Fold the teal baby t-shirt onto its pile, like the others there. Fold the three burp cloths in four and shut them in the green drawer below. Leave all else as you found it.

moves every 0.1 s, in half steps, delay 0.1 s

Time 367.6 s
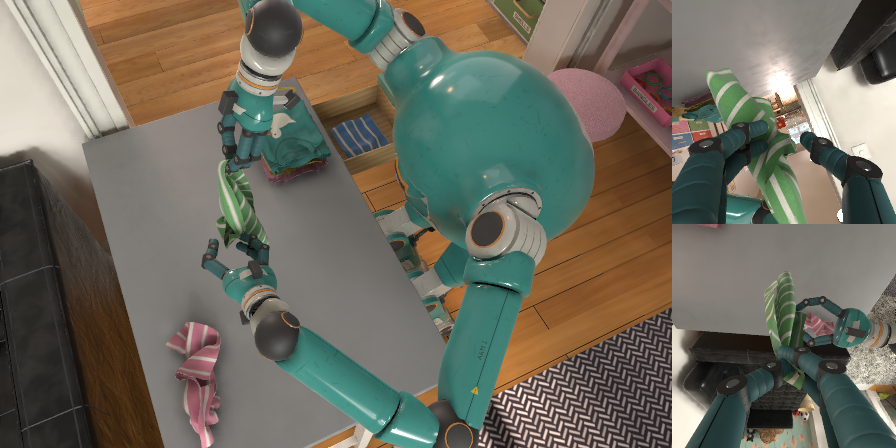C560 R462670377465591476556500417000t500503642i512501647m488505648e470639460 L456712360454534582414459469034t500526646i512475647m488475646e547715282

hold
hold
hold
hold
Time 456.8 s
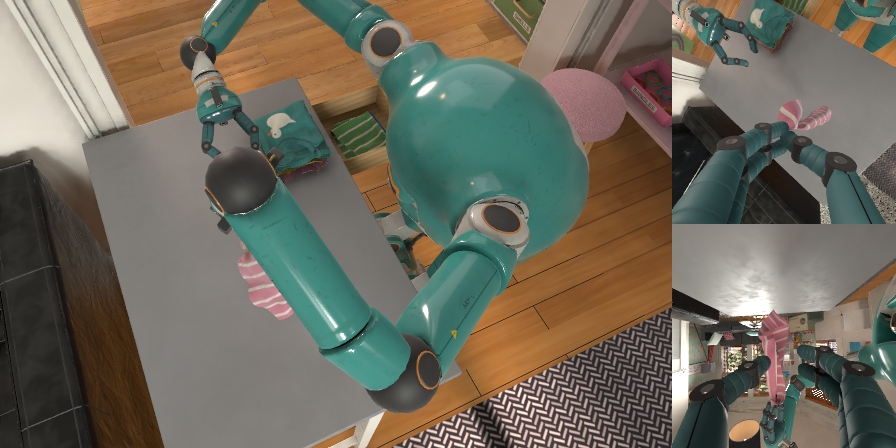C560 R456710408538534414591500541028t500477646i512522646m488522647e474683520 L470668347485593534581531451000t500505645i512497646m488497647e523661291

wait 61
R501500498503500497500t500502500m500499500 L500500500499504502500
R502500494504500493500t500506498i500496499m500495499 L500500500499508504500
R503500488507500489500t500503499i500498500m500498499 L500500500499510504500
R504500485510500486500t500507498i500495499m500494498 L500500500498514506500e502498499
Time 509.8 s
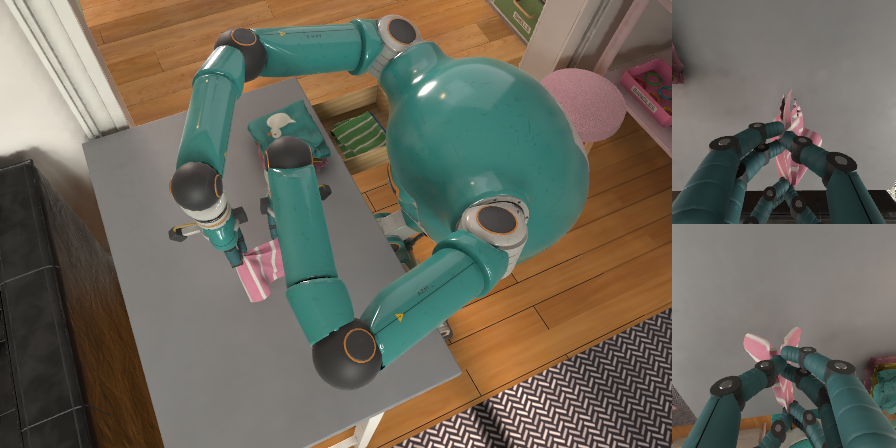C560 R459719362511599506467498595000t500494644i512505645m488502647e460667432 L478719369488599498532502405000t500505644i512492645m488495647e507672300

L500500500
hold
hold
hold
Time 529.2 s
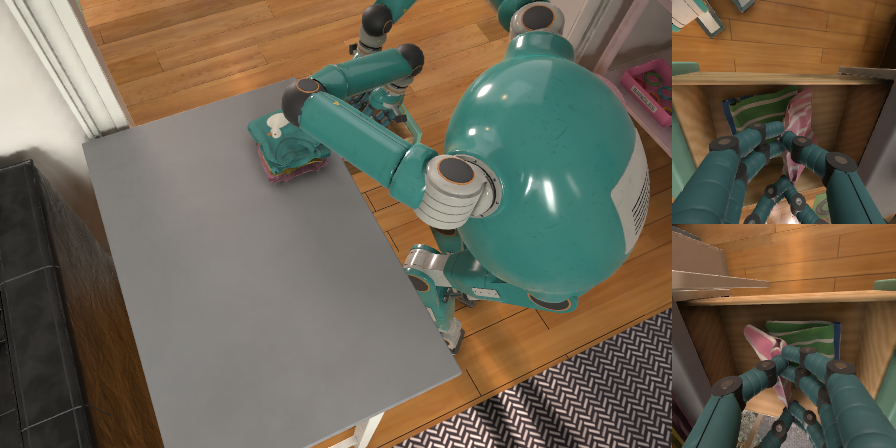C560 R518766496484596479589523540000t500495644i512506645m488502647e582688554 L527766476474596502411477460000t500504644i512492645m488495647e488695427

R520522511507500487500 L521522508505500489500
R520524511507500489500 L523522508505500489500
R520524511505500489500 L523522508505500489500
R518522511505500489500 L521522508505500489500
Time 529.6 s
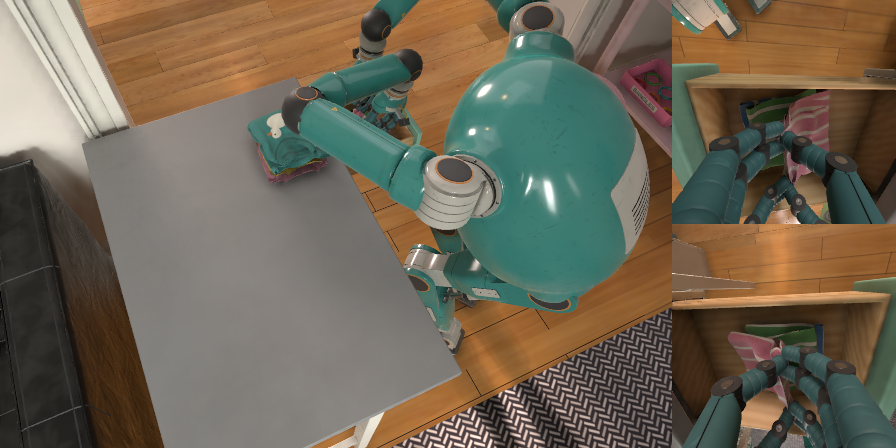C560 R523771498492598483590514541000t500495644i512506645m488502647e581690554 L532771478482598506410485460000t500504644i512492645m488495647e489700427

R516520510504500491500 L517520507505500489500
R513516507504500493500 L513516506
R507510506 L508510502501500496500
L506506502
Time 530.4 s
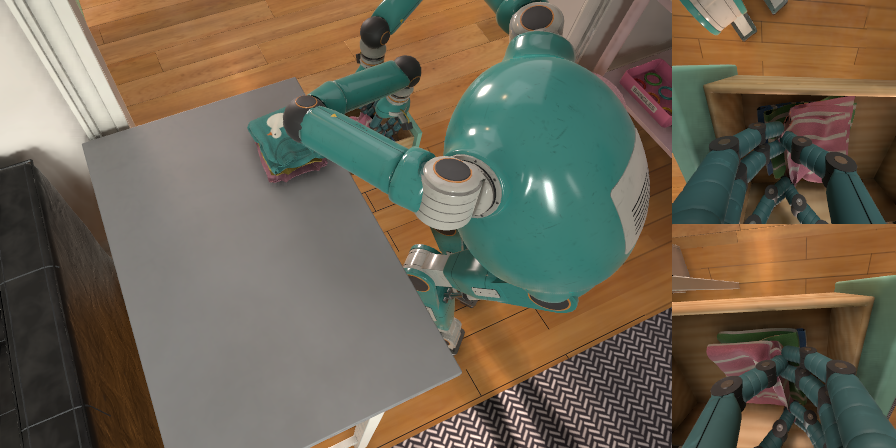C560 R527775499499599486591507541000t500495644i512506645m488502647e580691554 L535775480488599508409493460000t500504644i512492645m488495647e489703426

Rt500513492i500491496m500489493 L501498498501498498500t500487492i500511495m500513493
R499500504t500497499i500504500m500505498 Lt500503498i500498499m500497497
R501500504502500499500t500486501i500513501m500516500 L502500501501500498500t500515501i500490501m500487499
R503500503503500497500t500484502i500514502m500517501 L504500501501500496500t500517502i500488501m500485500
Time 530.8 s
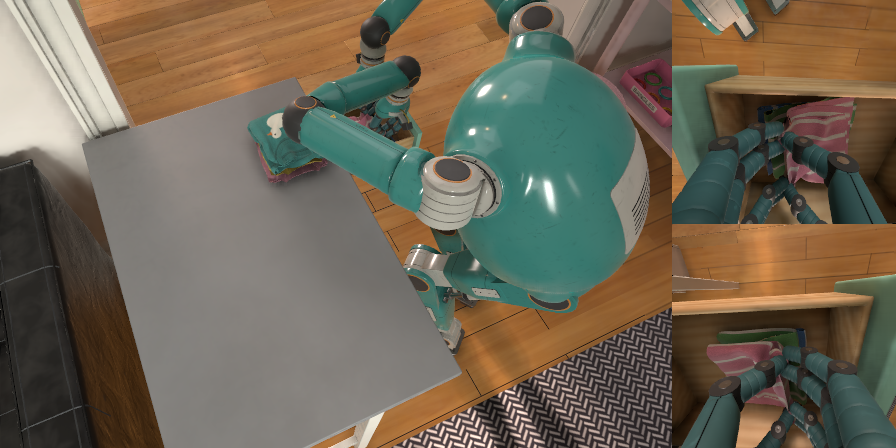C560 R527775500499599486591506541000t500491644i512510645m488508646e580691554 L536775480489599509409494459001t500509643i512489645m488492645e488704426

R504498501501500496500t500487502m500514501e493492496 L503500503501500496500
R504500501501500496500t500495501i500505501m500506500 L503500503t500505501i500496501m500495501
Ri500501500 L501500502501500498500
R502498501501500498500 L502498501
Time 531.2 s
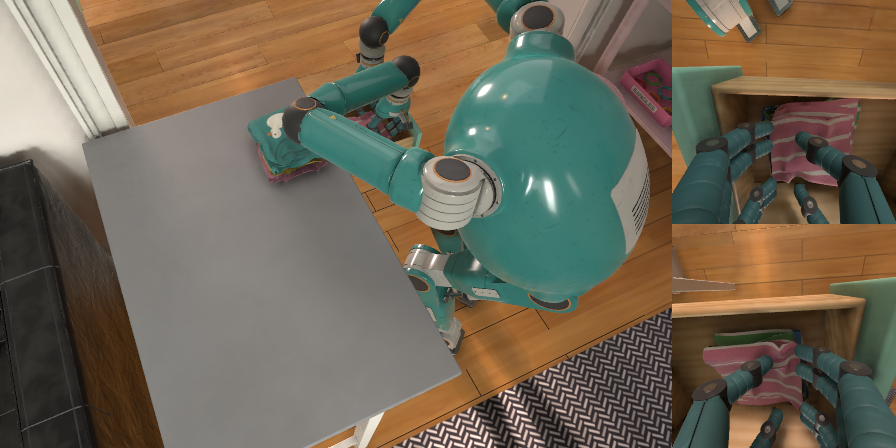C560 R527775500501599487591504541023t500479646i512520647m488520647e579690553 L536775480491599509409496459024t500521645i512481647m488480647e488704425

R504486501501500496500 L504486501503500497500
R504472501503500497500 L503472503503500497500
R502454501503500497500 L501454502501500496500
R502440501501500496500 L502440501501500496500
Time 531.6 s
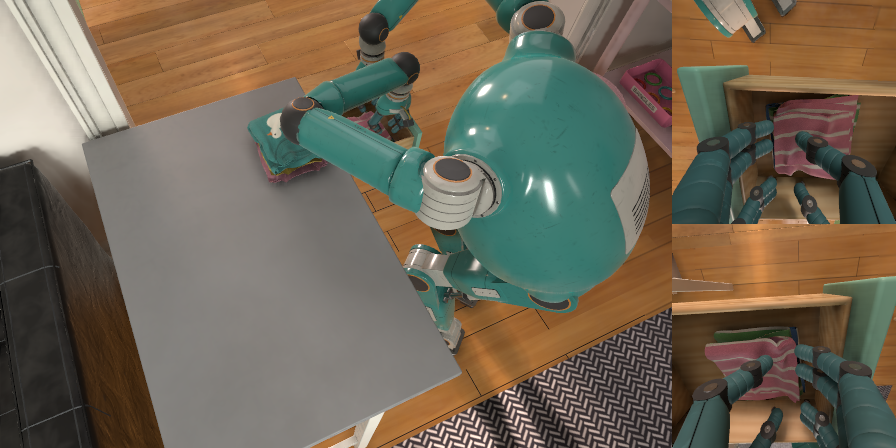C560 R528770500504599489591501541023t500479646i512519647m488520646e579687553 L537770481494599511409499459023t500521645i512481647m488480647e487701425

R499430502 L501430498
R498426499 L498428499e493450496
R496426499 L496428499
R495428497 L494426498
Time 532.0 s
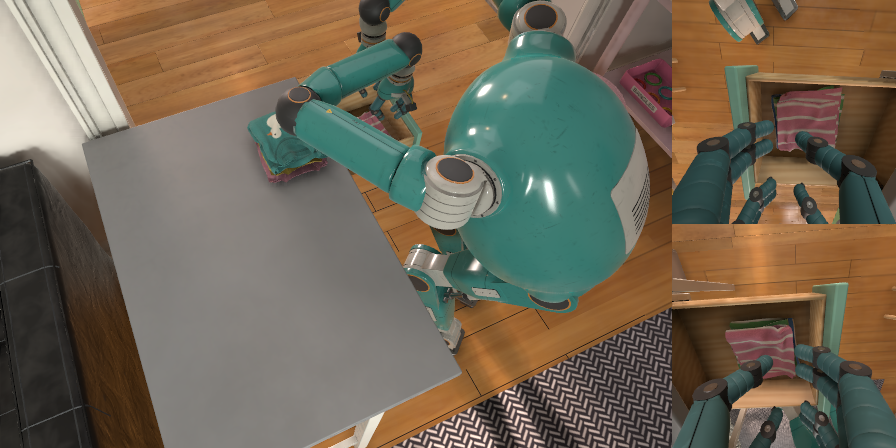C560 R528754500505599489591500541023t500479646i512519647m488520646e581680553 L537754481495599512409500459023t500521645i512481647m488480647e486692424

R493432496e502466494 L495432497
R492440498e498464491 L493440496
R492456498e499478496 L492456498
R494472498 L494472498
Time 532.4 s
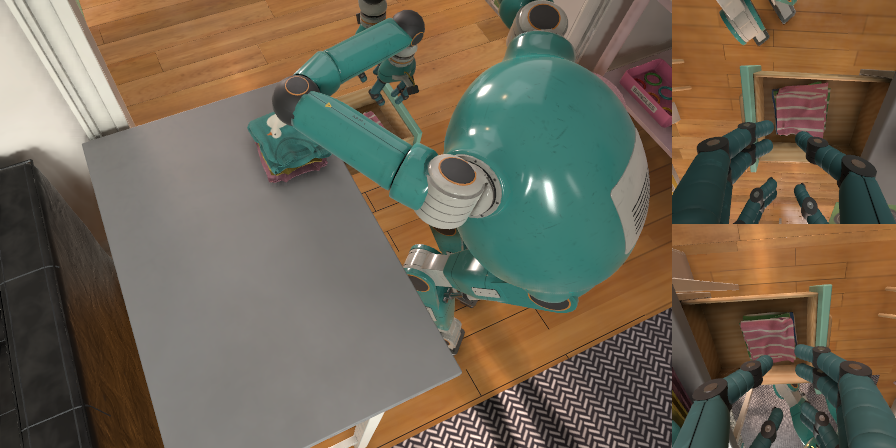C560 R526741500505599489591500541023t500479646i512519647m488520646e582674552 L535741480495599511409500459023t500521645i512481647m488480647e485684422

R498488499 L498486499
hold
hold
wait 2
R507500504499498502500t500505500i500496500m500496500 L500490492498498499500t500504500i500496500m500496500
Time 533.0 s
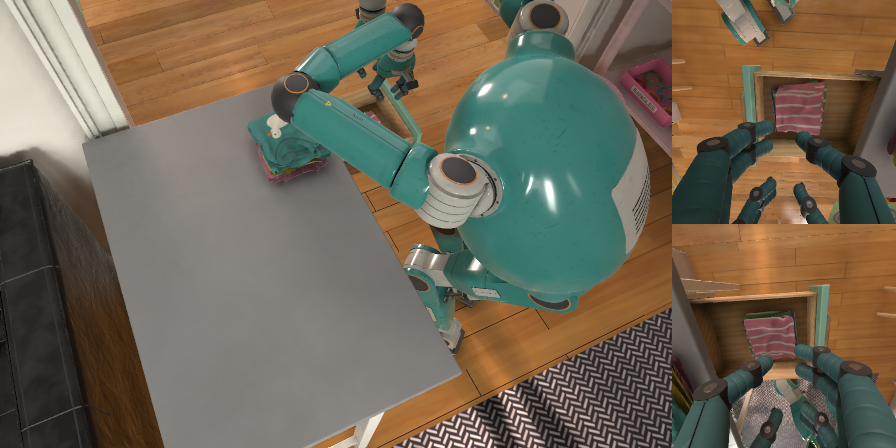C560 R526740500505599489591500541023t500479646i512519647m488520646e582673552 L535740480495599511409500459023t500521645i512481647m488480647e485683422

R516500508497494505500t500506500i500495500m500495500 L499478481496496499500t500512500i500487500m500488500
R529502516494488509500t500506500i500495500 L497462466495492497500t500520500i500480500m500480500
R538504522491484512500t500506500i500495500m500495500 L496452453493490496500t500523500i500476500m500476500
R541506525490482514500t500506500i500495500m500495500 L492448446491488496500t500517500
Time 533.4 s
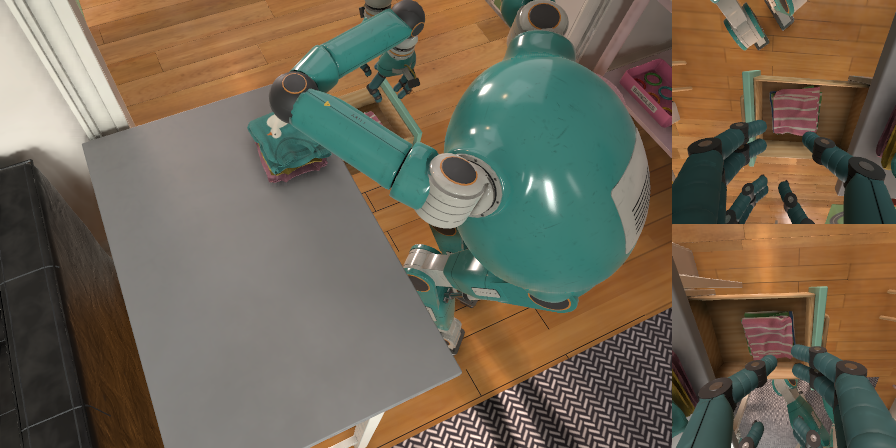C560 R532740503500599485587508548011t500486646i512514647m488515647e592674555 L535732473496600508411500454061t500540646i512462647m488462647e483679418

R543508524490480514500t500506500i500495500m500495500 L488448443489488495500i500490499
R539512523488480513500t500506500i500495500m500495500 L483454440489488495500
R538512522488480513500t500505500i500495500m500495500 L480460441491486496500
R534514519488480513500i500494500m500495500 L477464440495486497500e480476441
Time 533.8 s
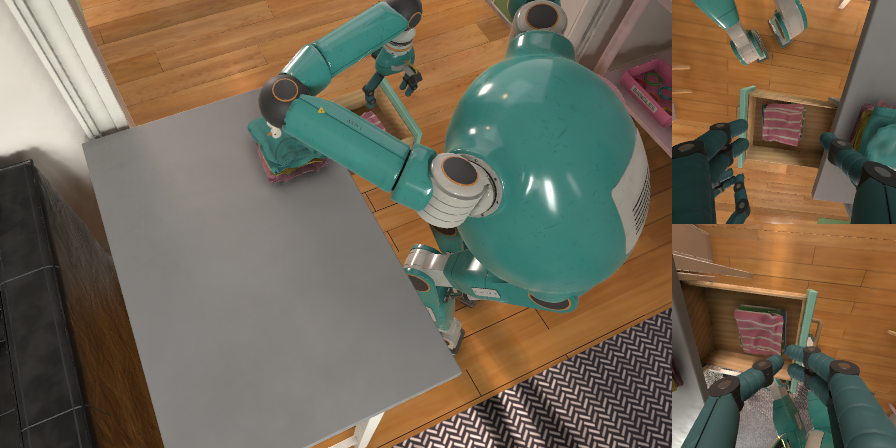C560 R539742507493597477579519558000t500493646i512509647m488510647e609675557 L532723461499600501415500447079t500549646i512453647m488453647e479674408

R531514514490480516500i500499500m500499500 L473466439498486499500
R532518513490480516500t500507497i500495498m500495498 L467468436500486500500
R533522509488480513500t500511494i500491496m500492496 L464470435498486499500
R533526507488480513500t500518489i500485492m500486493 L459474435498488499500
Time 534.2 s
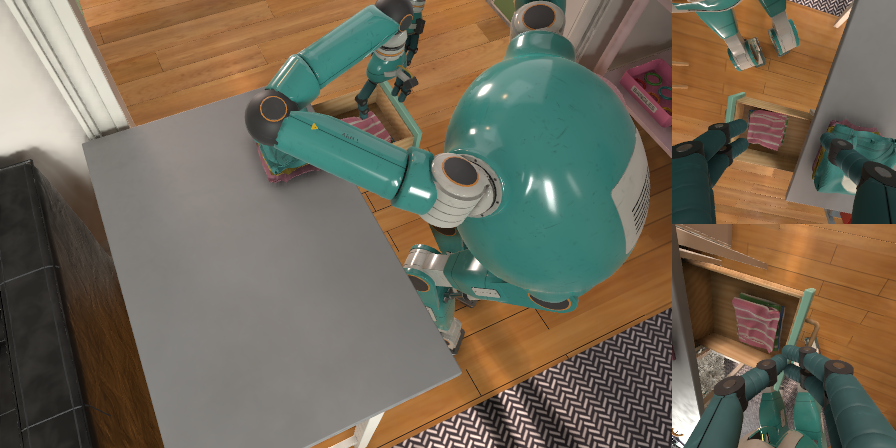C560 R546745510486594468567533567000t500497645i512505647m488506646e623675556 L526716448500600501421501439080t500549646i512452646m488453647e475670393

R532530502490480514500t500514492i500488494m500489495 L455476434498488499500
R532534498490480514500t500509495i500493496m500493497 L454478432498486499500
R529538493488480515500t500502499i500498499m500499500 L456482432500486500500e504492406
R525542492488480515500t500499500i500501500m500501500 L456488432499486502500e509494403
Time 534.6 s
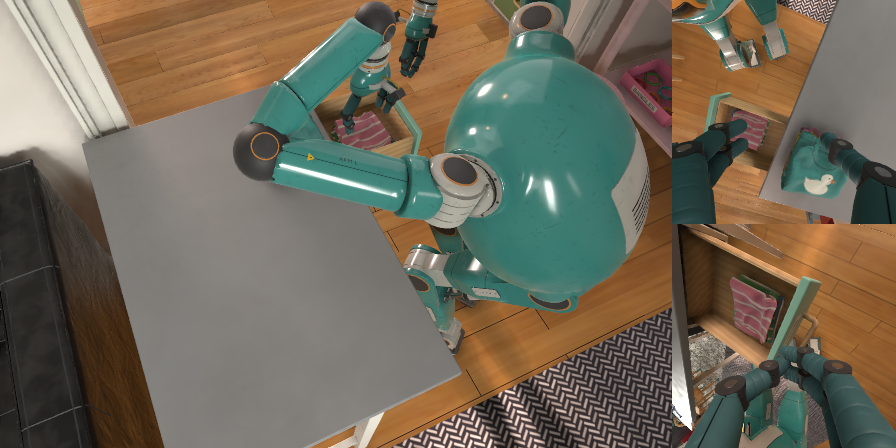C560 R553753509481588457551546573000t500498644i512504646m488504645e631675555 L516711432500600501428501430080t500549646i512452646m488453647e474669372

R519544491490482514500m500501500 L456492432498488501500e513498402
R514552487491484512500 L456496432498488499500
R508560484493484511500i500499500 L457498435500488500500
R505566481494486509500 L460500440500490500500
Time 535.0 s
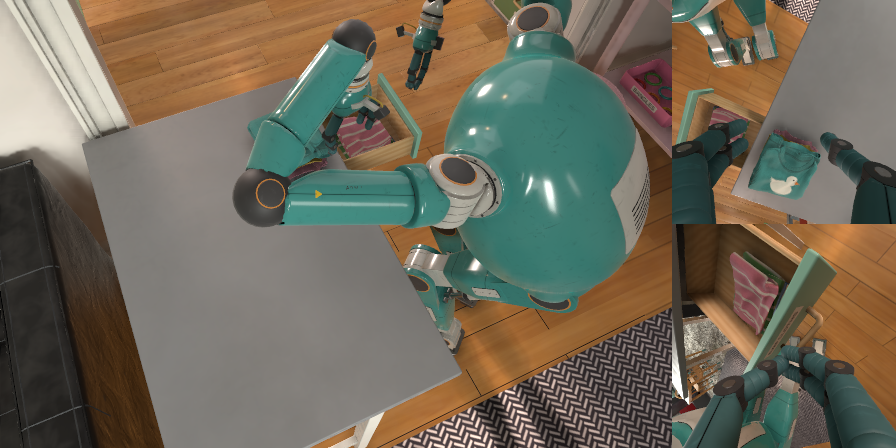C560 R556764506479583448536556575000t500497644i512505646m488506646e630678555 L506710417500600500435500424080t500549646i512452646m488453647e478670351

R505564483494488509500m500499500 L464500447500492500500
R504550486496492507500 L473500460498494499500
R501534490497496503500 L484500473498496499500
R499516496499498502500 L493500488
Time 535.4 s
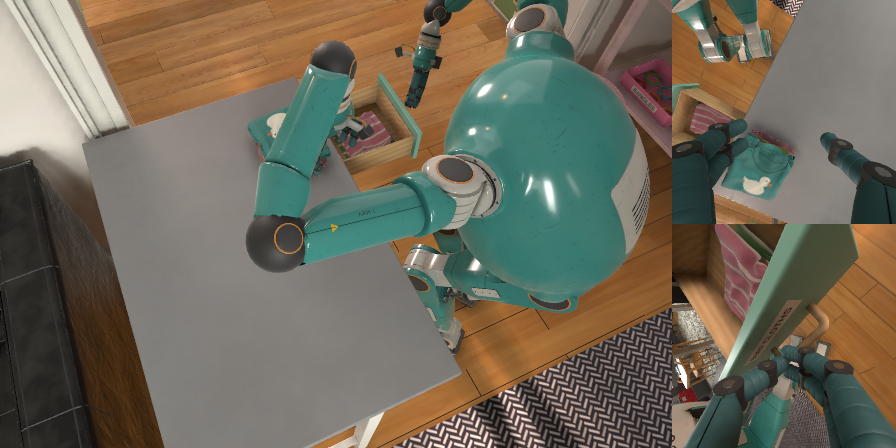C560 R557774503479580444529560575000t500497644i512505646m488506646e625684558 L501710408500600500439500421080t500549646i512452646m488453647e484670338

L497500497499498502500
hold
R500500500m500499500
Rt500502500i500498500
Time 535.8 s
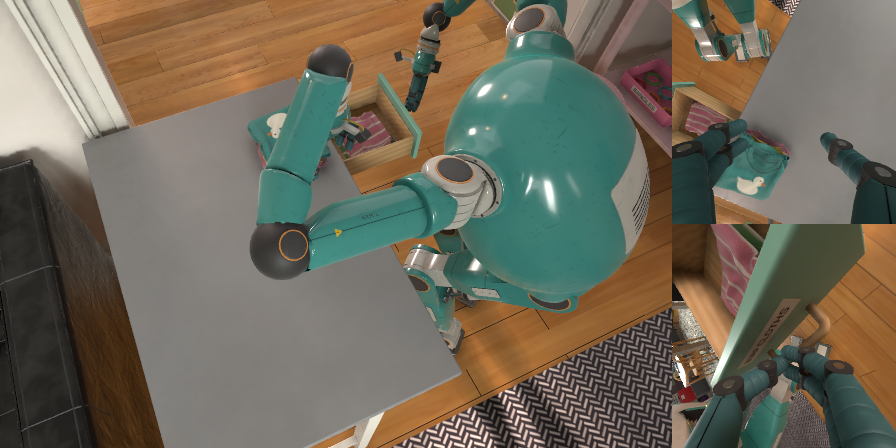C560 R556775503479580444528560575000t500497645i512505647m488505646e625684558 L500710408500600500439500420080t500549646i512452646m488453647e484670338

hold
Ri500498499
R498498499t500501499i500499499
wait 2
Ri500498499
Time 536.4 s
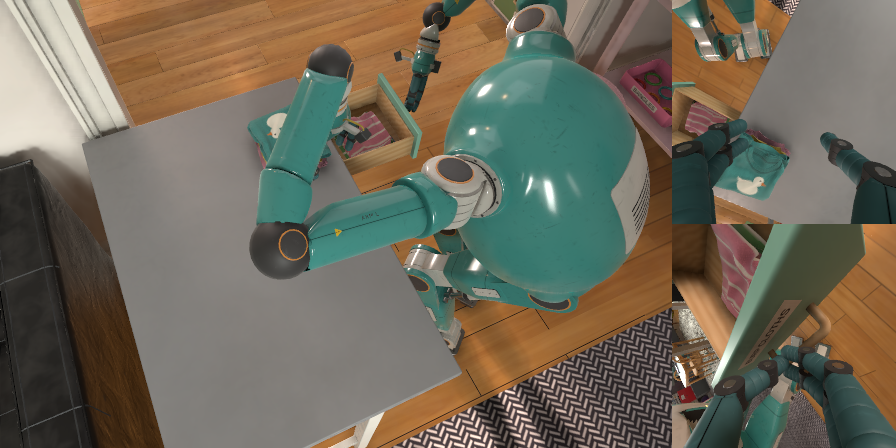C560 R556775503479580444528560575000t500497644i512505646m488505646e624684558 L500710408500600500439500420080t500549646i512452646m488453647e484670338

hold
R498500499
R493500496498502499500e487496501
R486500492498504501500e487498503
R481500493498506501500
R484502492498506501500
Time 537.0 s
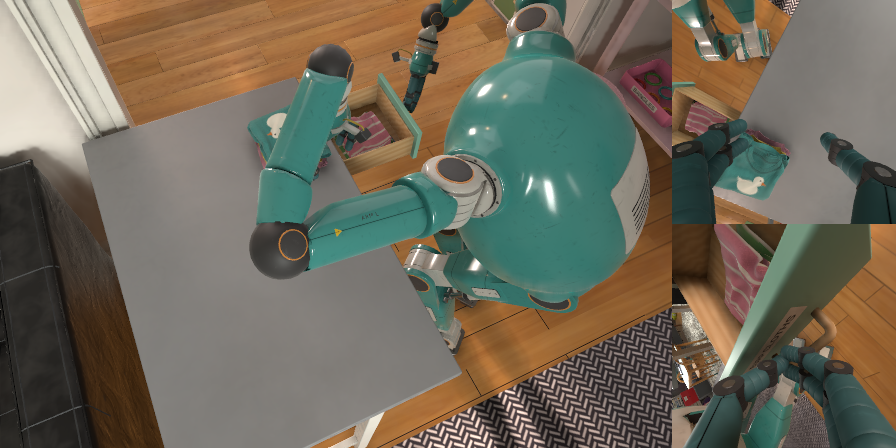C560 R554775502477579443530561573000t500496644i512505646m488505646e622684558 L500710408500600500439500420080t500549646i512452646m488453647e484670338

R480500491497506503500
R476500489497506503500
R472500488498506501500t500503499
R468500487497508503500t500503500
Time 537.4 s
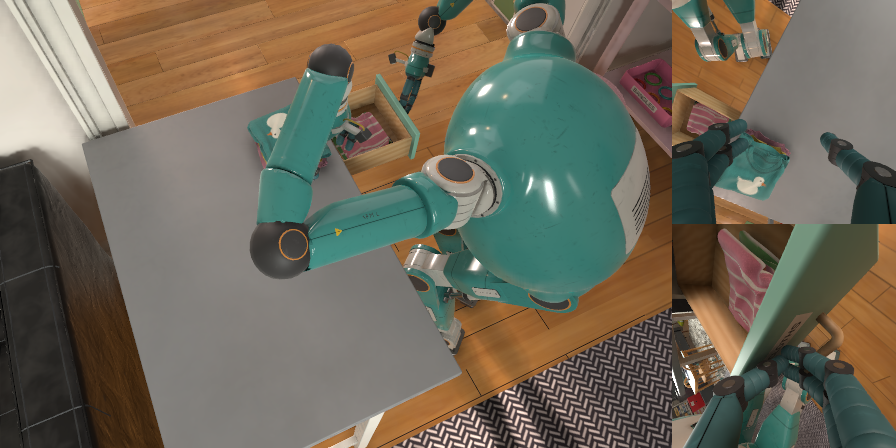C560 R549775499473577443533563570000t500497644i512505646m488505646e619686559 L500710408500600500439500420080t500549646i512452646m488453647e484670338

R466500487497508503500
R466500487497508503500
R462500486497510503500t500502499
R462500486497510505500
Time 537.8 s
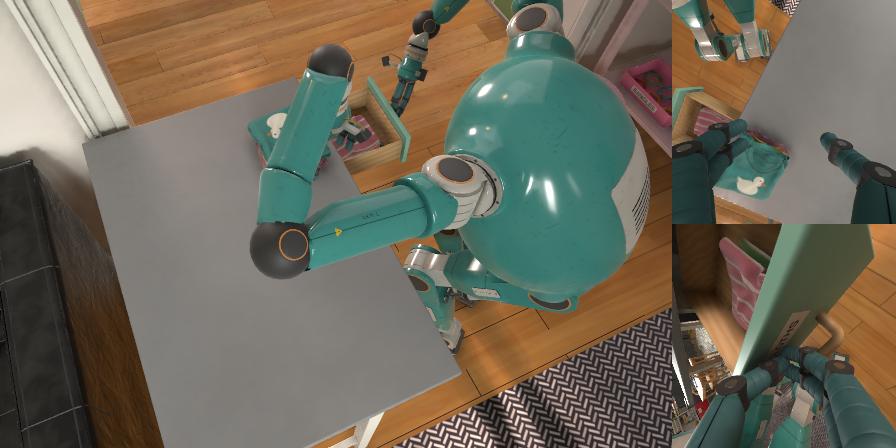C560 R543775497469576443536565567000t500498645i512506646m488506646e615688559 L500710408500600500439500420080t500549646i512452646m488453647e484670338

R463500484497510505500
R463500484497510503500
R461500483497510503500
R459500483497510505500
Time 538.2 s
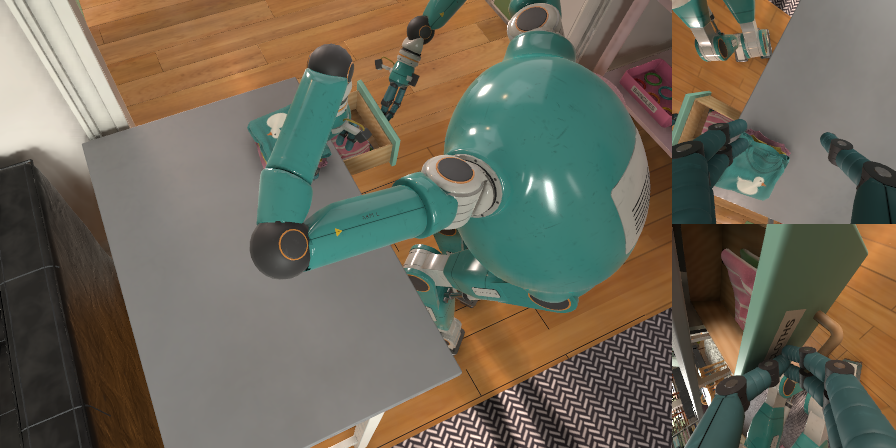C560 R535775493462573443539568562000t500498645i512506646m488506646e609690559 L500710408500600500439500420080t500549646i512452646m488453647e484670338

R459500483495510505500
R458498485495510505500
R458498485497510505500e460502496
R460500485497510505500i500497499e460498496
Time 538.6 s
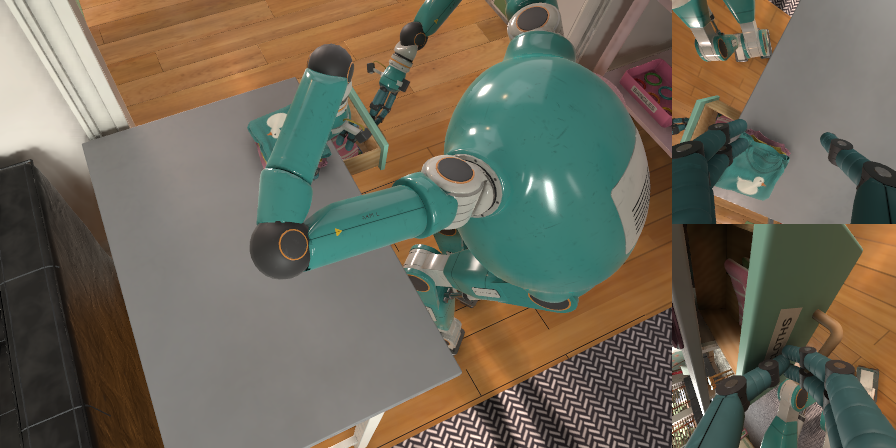C560 R528775490457571444542571557000t500498645i512506646m488506646e602692559 L500710408500600500439500420080t500549646i512452646m488453647e484670338

R461500483495510503500t500504498i500495498m500497498
R461498483495510503500
R459498483497510505500
R461500483497510505500m500497499
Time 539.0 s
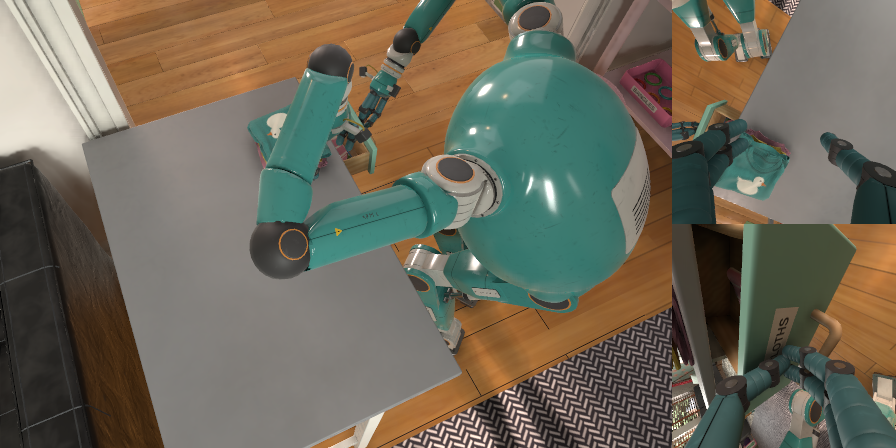C560 R520775486452568445544573552000t500498644i512507647m488506646e596694558 L500710408500600500439500420080t500549646i512452646m488453647e484670338

R463500484497510505500
R464498486497510503500
R464498486495510503500
R464498486497508503500
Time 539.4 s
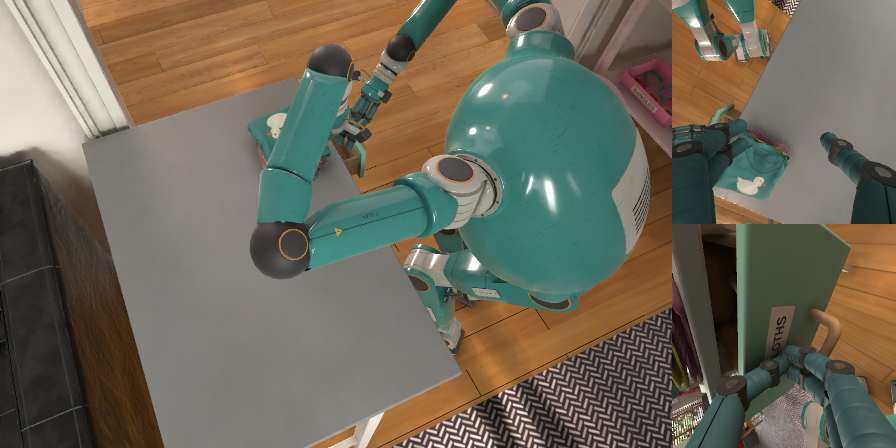C560 R513775483447566447546575547000t500499644i512506646m488506646e595702557 L500710408500600500439500420080t500549646i512452646m488453647e484670338

R466500487497508503500
R470500488497508503500
R472500488497508503500
R473498491497506503500
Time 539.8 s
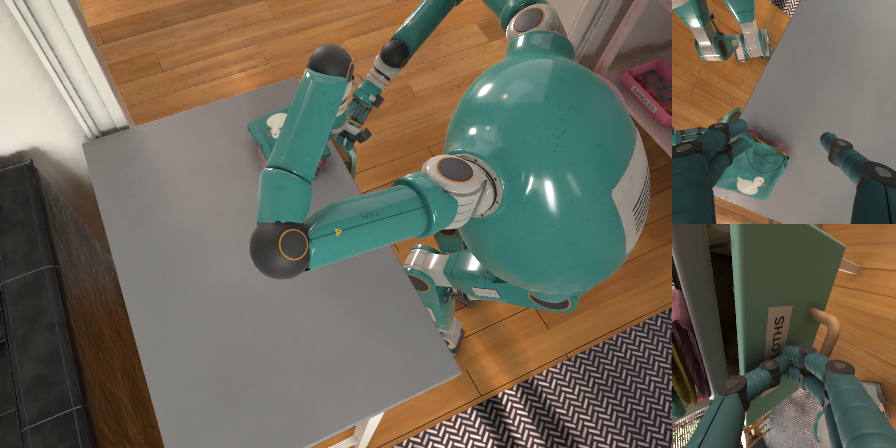C560 R508775481443564449548577542000t500499644i512506646m488506646e593709556 L500710408500600500439500420080t500549646i512452646m488453647e484670338

R475498491497506503500e489520493
R477498492499506504500e489518493
R479500492499504504500
R485500494499504502500
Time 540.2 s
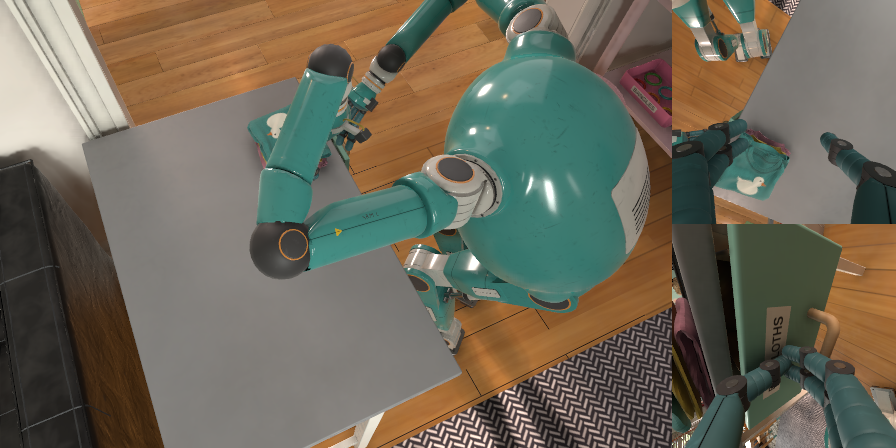C560 R503775479440562450548578539000t500499644i512506646m488506646e591713555 L500710408500600500439500420080t500549646i512452646m488453647e484670338

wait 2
R496500501t500501499
hold
R494498500t500502499
R492498498
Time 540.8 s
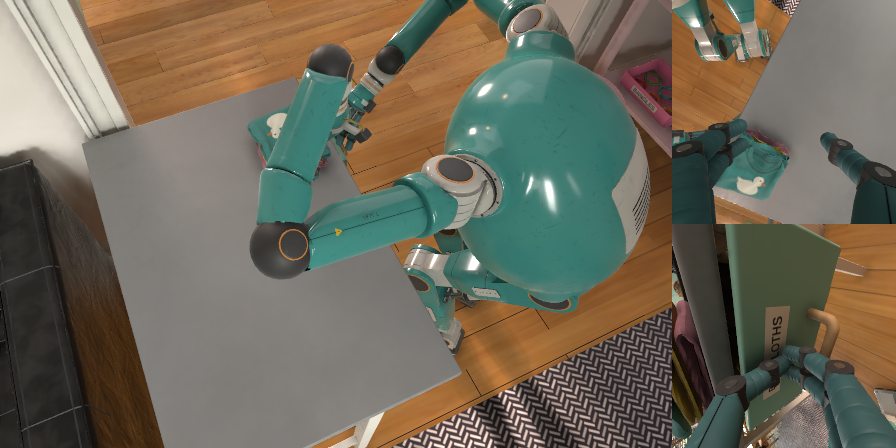C560 R503775479439562451548578539000t500499644i512506646m488506646e590714554 L500710408500600500439500420080t500549646i512452646m488453647e484670338

R488498497
R485500496
R485500496
R488500497
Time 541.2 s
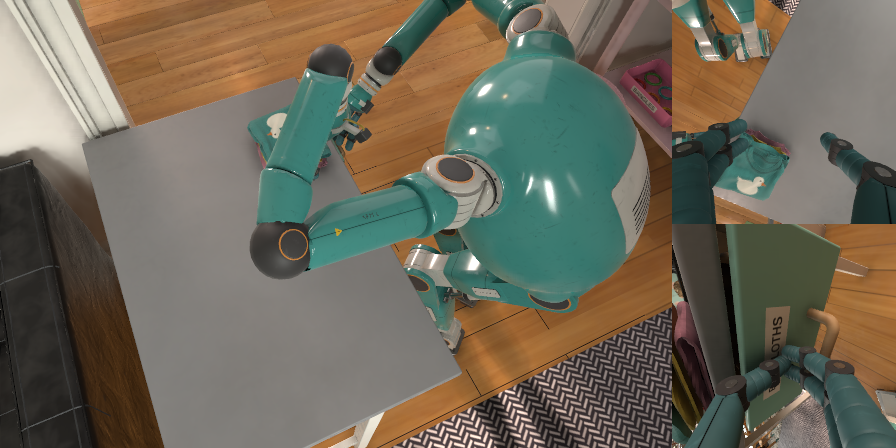C560 R501775478439562451548578539000t500499644i512506646m488506646e589715553 L500710408500600500439500420080t500549646i512452646m488453647e484670338

R492498498
hold
hold
R492500498
R488500497
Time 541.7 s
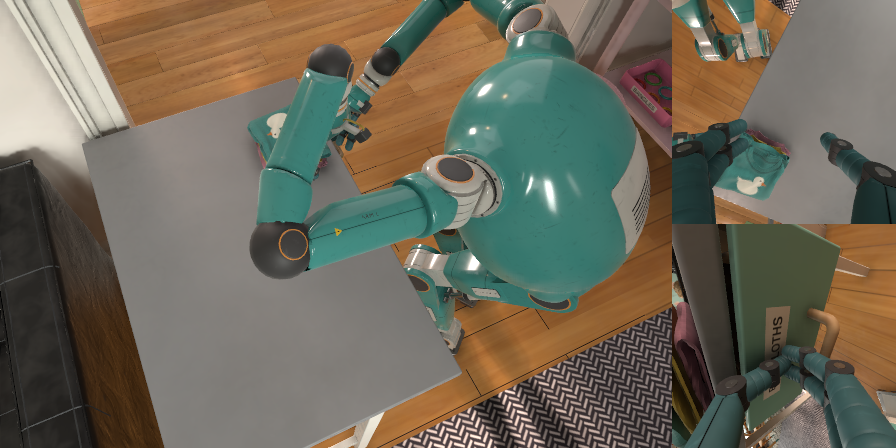C560 R500775477439562451548578539000t500499644i512506646m488506646e588715553 L500710408500600500439500420080t500549646i512452646m488453647e484670338

R488498497
R490498497
hold
hold
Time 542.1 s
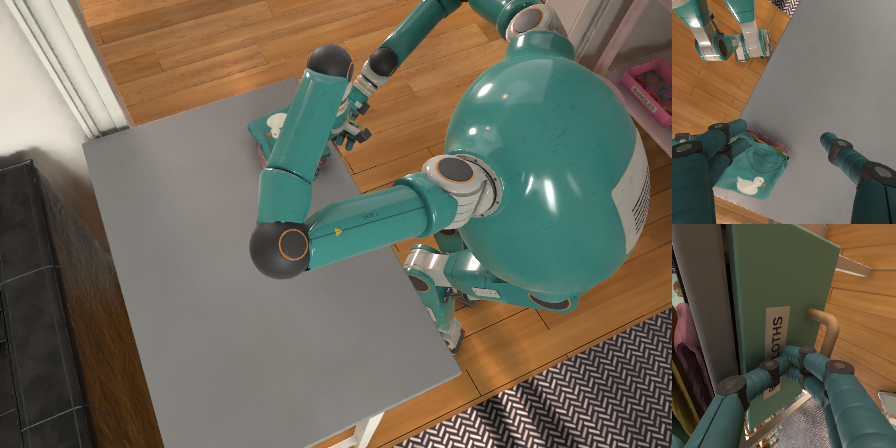C560 R498775477439562451548578539000t500499644i512506646m488506646e587715553 L500710408500600500439500420080t500549646i512452646m488453647e484670338

hold
R494500498
R492500498
hold
R494498498
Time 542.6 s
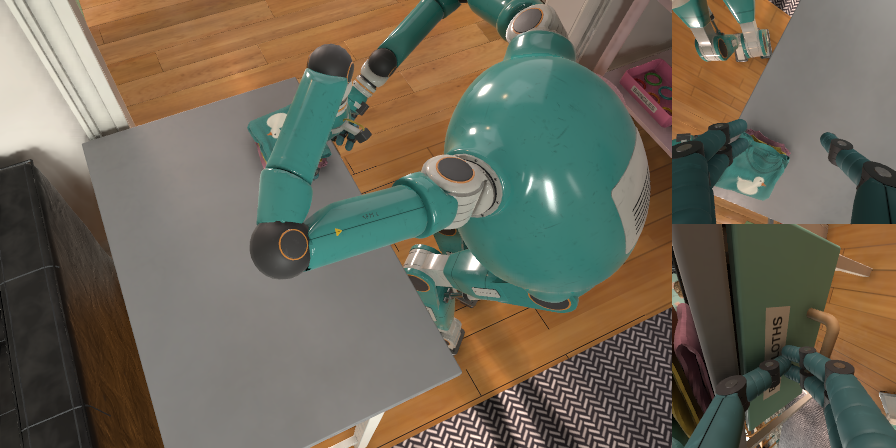C560 R498775476439562451548578539000t500499644i512506646m488506646e586716552 L500710408500600500439500420080t500549646i512452646m488453647e484670338

hold
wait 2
R494500498
R492500498
hold
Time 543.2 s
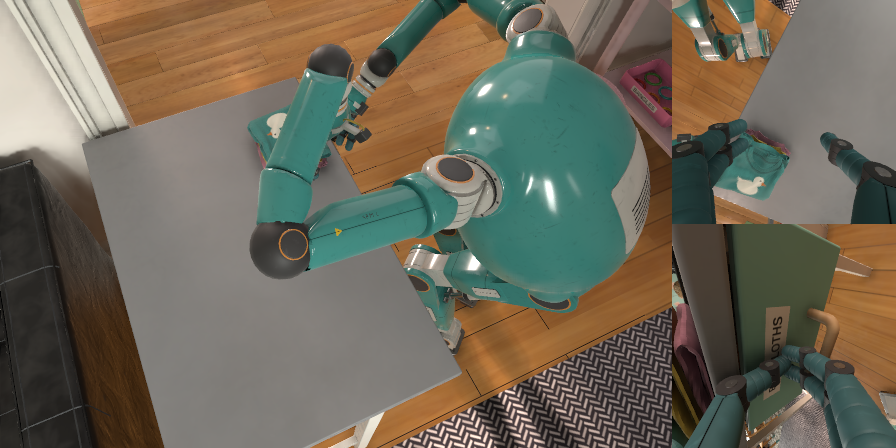C560 R497775476439562451548578539000t500499644i512506646m488506646e585716552 L500710408500600500439500420080t500549646i512452646m488453647e484670338

R494498498
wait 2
R501496502t500497501i500500499m500501500 Lt500505500i500495500m500494500
R510494509t500478505i500519503m500519503
R523490514t500459504i500540502m500539502 L500498500
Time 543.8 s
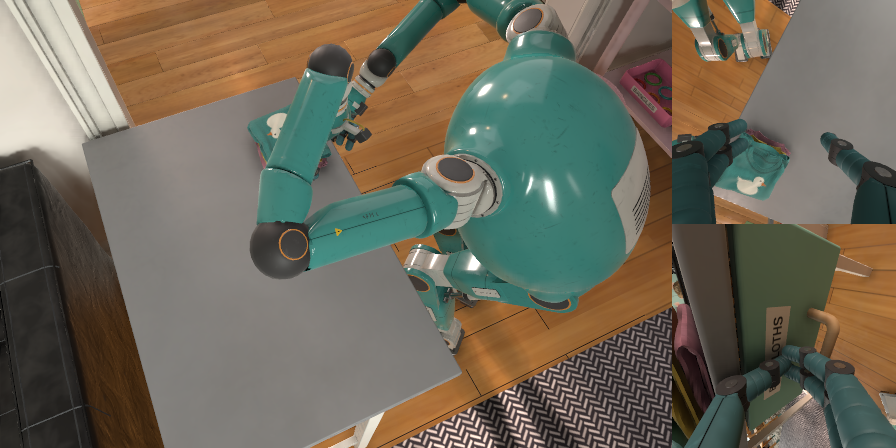C560 R498775476439562451548579539000t500497644i512507646m488507646e587715553 L500710408500600500439500420085t500551646i512450647m488450647e484670338

R534486519t500457502i500543500m500542500 L500496500
R536480520t500462499 L500496500
R538478520t500465495m500515498 L500496500
R538474522501496498500t500473494 L500496500
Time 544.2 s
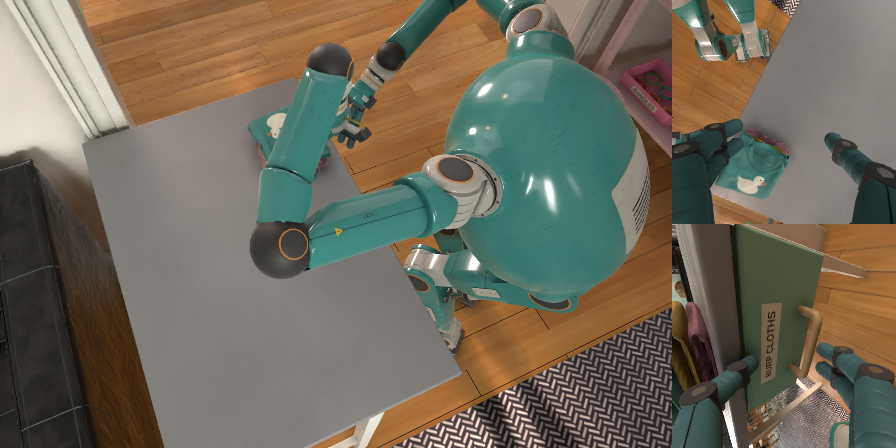C560 R505772481439562451548578539078t500454647i512549647m488549648e595711556 L500709408500600500439500420089t500554646i512448646m488447647e484670338

R537474524503494495500t500491497e521438514 L500496500
R537472526508492494500t500505501e517424513 L500496500
R534472528508492492500t500509503e516426508 L500496500
R533470531509492490500t500507502e521430506 L500496500
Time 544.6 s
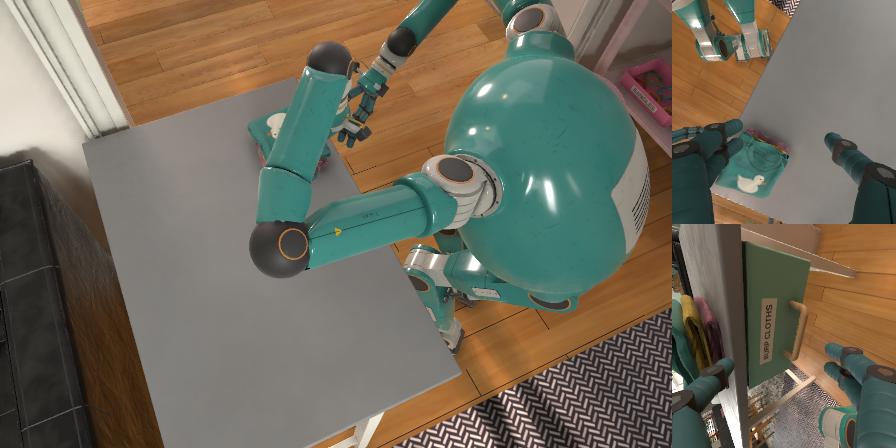C560 R513766486443566451549575544094t500441644i512552647m488553647e599696559 L500708408500600500439500420089t500554646i512448646m488447647e484670338

R531468533509490488500e522440502 L500496500
R527466532509490488500e527450501 L500496500e501498498
R525464529509490490500e527460499 Le502496501
R521464528509490490500 L500498500
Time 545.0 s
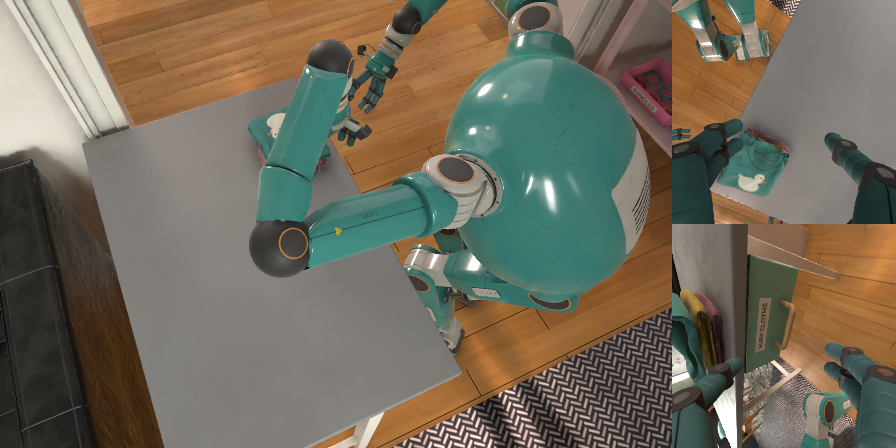C560 R520758493453574452551568553090t500446645i512552647m488553647e605685559 L500707408500600500439500420089t500554646i512448646m488447647e484669338

R518464525509490490500 L500496500
R513464522511492490500 L500496500
R510466517511496489500 L500496500
R509466515513498489500 L500496500
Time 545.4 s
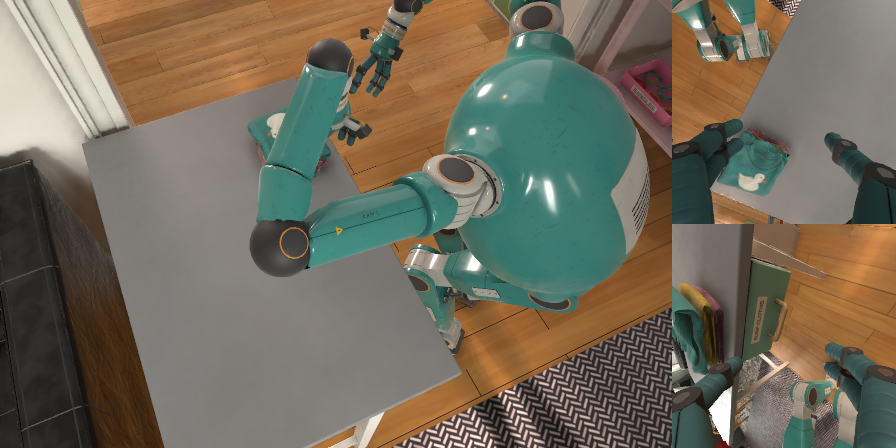C560 R523751498460580455552561560090t500446645i512552647m488553647e609680558 L500707408500600500439500420089t500554646i512448646m488447647e484669339

R507466514513498489500 L500496500
R507464514514500487500 L500496500
R505464514514500487500 L500496500
R503464511513500489500 L500496500
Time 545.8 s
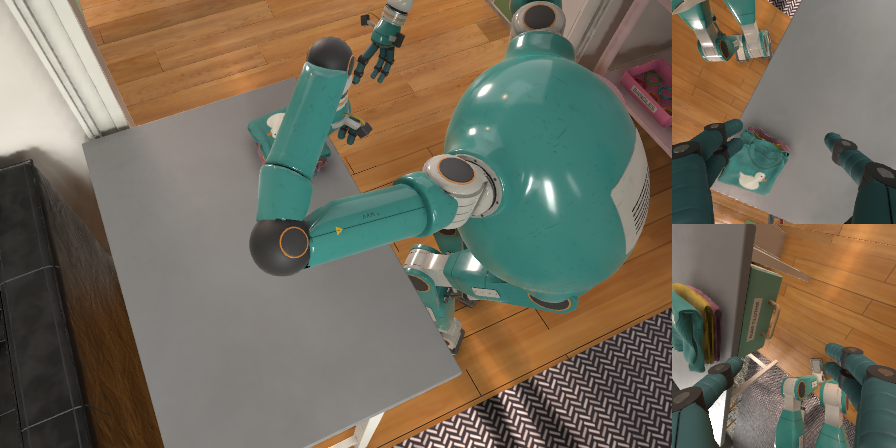C560 R525744501468587463557550566090t500446645i512552647m488553647e608676558 L500706408500600500439500420089t500554646i512448646m488447647e484669339

R501466511513500489500
R500468508513500489500 L500498500
R498472508511500490500 L500496500
R498480506508500492500
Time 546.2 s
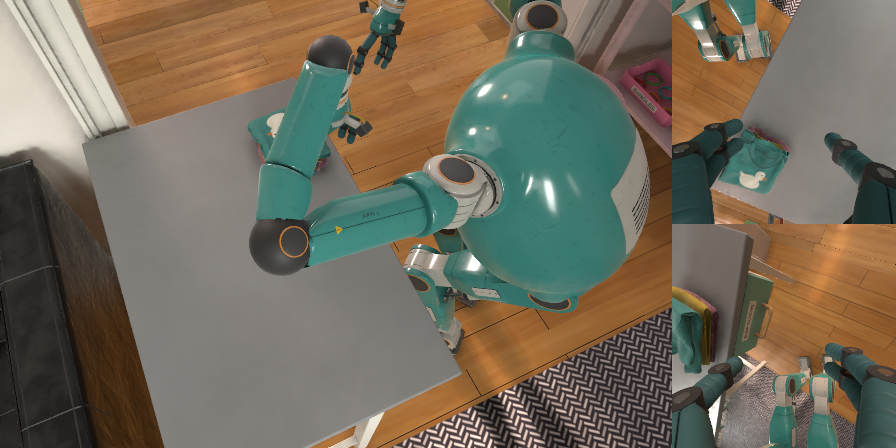C560 R526737503475592471560538570090t500446645i512552647m488553647e604673557 L500705408500600500439500420089t500554646i512448646m488447647e484669339

R498486501505500495500
R498492499
hold
hold
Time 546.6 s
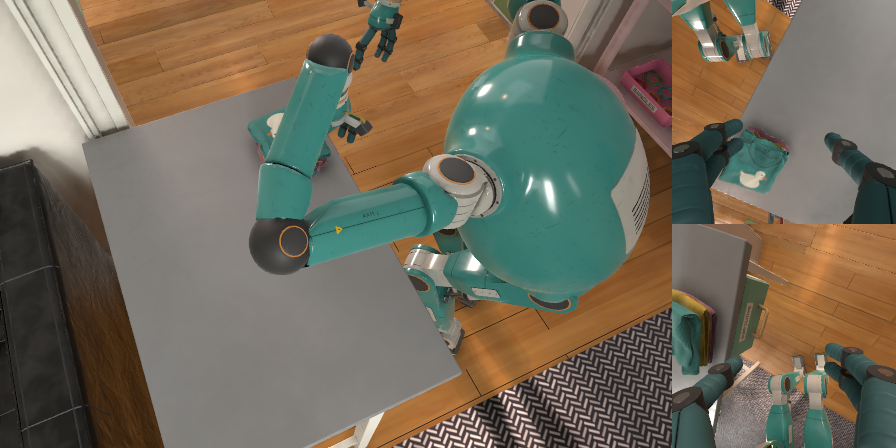C560 R526734504478594474561534571090t500446645i512552647m488553647e603673557 L500705408500600500439500420089t500554646i512448646m488447647e484669339

hold
hold
hold
hold
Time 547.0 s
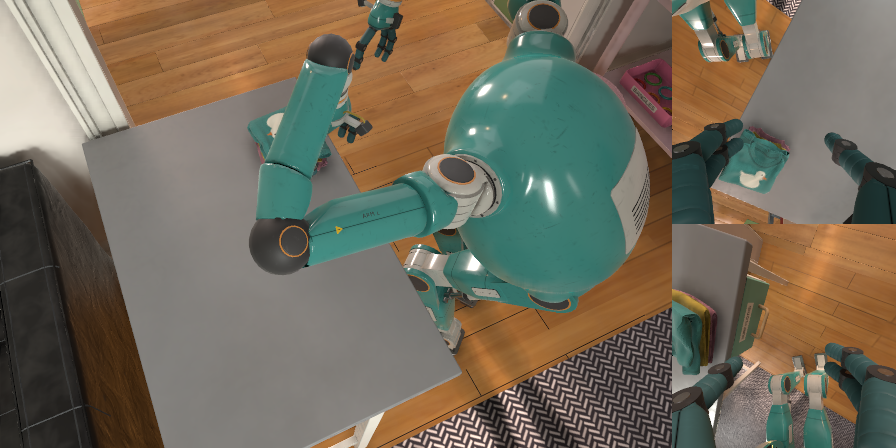C560 R526734504477594474561534571090t500446645i512552647m488553647e603673557 L500705408500600500439500420089t500554646i512448646m488447647e484669339

hold
hold
hold
hold
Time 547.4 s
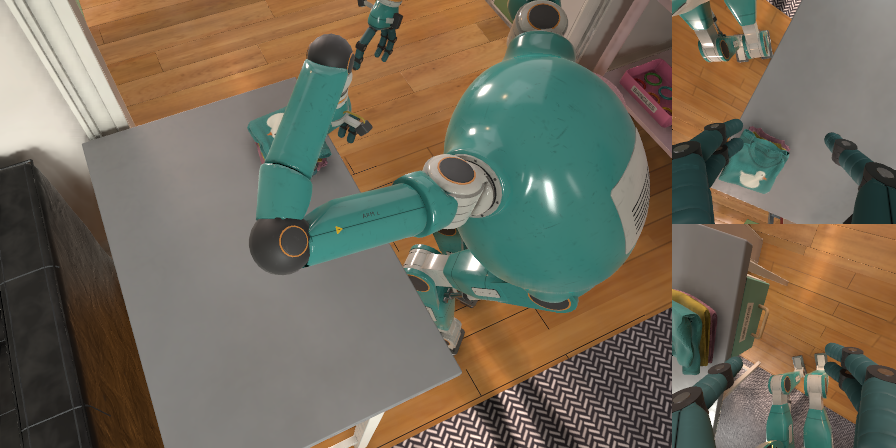C560 R526734504477594474561534571090t500446645i512552647m488553647e603673557 L500705408500600500439500420089t500554646i512448646m488447647e484669339

done
